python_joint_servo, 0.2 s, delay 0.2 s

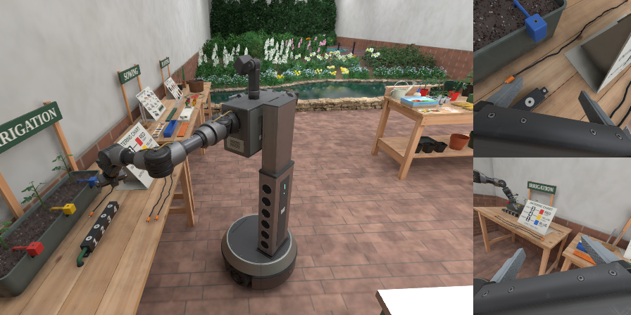R joints 29 78 -27 100 -25 51 -138, 511 -378 284, 35 93 -9, 86 -28 43, 110. L joints 105 99 -106 87 -56 10 71, 426 702 133, 57 -10 -82, -17 -99 0, 110. Torso joints 702. Base. Camera -711 1071 831, 56 -67 -48, -78 -63 -3
right.servo_j([0.506, 1.364, -0.478, 1.745, -0.434, 0.886, -2.405])
right.gripper.move(0.110)
left.servo_j([1.837, 1.726, -1.843, 1.518, -0.982, 0.176, 1.240])
left.gripper.move(0.110)
torso.move(0.702)
base.move(0.000, 0.000, 0.000)

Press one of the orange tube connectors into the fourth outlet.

right.servo_j([0.510, 1.362, -0.479, 1.743, -0.438, 0.886, -2.406])
left.servo_j([1.766, 1.584, -1.903, 1.219, -0.883, 0.328, 1.158])
left.gripper.move(0.072)
